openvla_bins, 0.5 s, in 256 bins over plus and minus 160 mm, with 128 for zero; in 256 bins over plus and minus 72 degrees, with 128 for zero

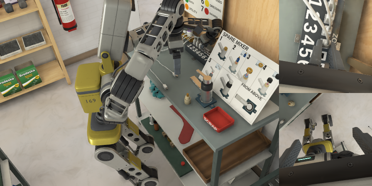R 129 -117 1015, 12 72 68, 5 68 -73, 110. L 398 -291 1712, -10 36 93, 89 -39 25, 15. Base. Camera 1085, -12 -72 -68

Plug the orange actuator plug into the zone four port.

128 128 128 128 128 128 255 128 133 133 128 128 128 0 128 128 128
